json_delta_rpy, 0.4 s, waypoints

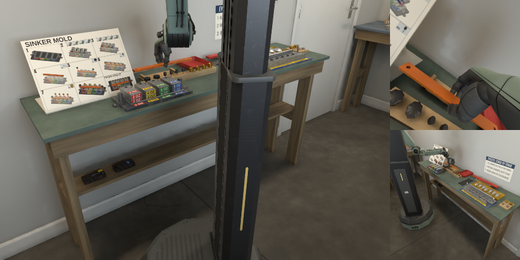R 122 -641 947, 1 -3 -100, 48 -88 3, 22, tips 19 36 148, 30 77 150, 7 77 149, -13 52 68. Base. Camera 126 900 1420, -9 -87 -49, -99 11 -1

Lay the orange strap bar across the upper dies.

{"arm": {"position": {"x": -38.2, "y": 86.3, "z": 3.7}, "rotation": {"roll": -0.5, "pitch": -0.4, "yaw": -0.1}, "grip": 0.06, "thumb": {"thumb_x": 3.4, "thumb_y": 30.5, "thumb_z": -11.4}, "index": {"index_x": -2.0, "index_y": -16.2, "index_z": -5.3}, "middle": {"middle_x": -0.4, "middle_y": -15.2, "middle_z": -6.4}, "ring": {"ring_x": 0.0, "ring_y": 0.4, "ring_z": 0.0}}}
